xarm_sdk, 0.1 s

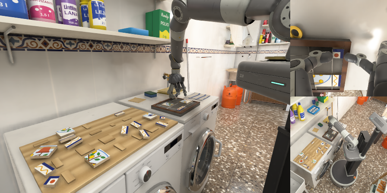R 256 -641 34, -2 -3 -100, -63 -78 3, 26, tips 0 -25 158, 30 107 171, 0 24 160, -30 104 171. Base. Camera 425 402 324, 5 -96 -27, -100 -4 -1
arm.set_servo_cartesian([256.3, -641.4, 34.0, 178.1, -0.2, -38.8])
arm.set_gripper_position(143)
arm.move_thumb(0.0, -25.4, 157.7)
arm.move_index(30.3, 107.1, 170.9)
arm.move_middle(0.0, 23.5, 160.1)
arm.move_ring(-30.3, 104.2, 171.3)
base.move(0.0, 0.0, 0.0)

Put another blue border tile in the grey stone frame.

arm.set_servo_cartesian([263.2, -636.4, 49.8, 178.1, -0.2, -37.3])
arm.set_gripper_position(153)
arm.move_thumb(0.0, -26.2, 157.9)
arm.move_index(30.3, 117.1, 162.9)
arm.move_middle(0.0, 24.5, 160.1)
arm.move_ring(-30.3, 122.2, 159.3)
base.move(0.1, 0.0, 0.0)
